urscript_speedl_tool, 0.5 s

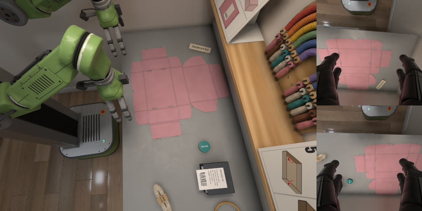R -137 507 216, 9 100 1, -14 0 99, 126, tips 18 -74 147, 18 74 147, -18 74 147, -18 -74 147. L -174 507 483, 8 100 1, -14 0 99, 126, tips 18 74 147, 18 -74 147, -18 -74 147, -18 74 147. Base. Camera 799, -2 94 35, 100 2 0

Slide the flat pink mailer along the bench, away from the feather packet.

speedl(in_tool([0.007, -0.001, 0.091, 0.00, 0.00, 0.00]), a=5) # right
rq_move(0) # right
set_thumb([0.000, 0.000, 0.000]) # right
set_index([0.000, 0.000, 0.000]) # right
set_middle([0.000, 0.000, 0.000]) # right
set_ring([0.000, 0.000, 0.000]) # right
speedl(in_tool([0.008, 0.000, 0.092, 0.00, 0.00, 0.00]), a=5) # left
rq_move(0) # left
set_thumb([0.000, 0.000, 0.000]) # left
set_index([0.000, 0.000, 0.000]) # left
set_middle([0.000, 0.000, 0.000]) # left
set_ring([0.000, 0.000, 0.000]) # left
set_base([0.000, 0.000, 0.000])
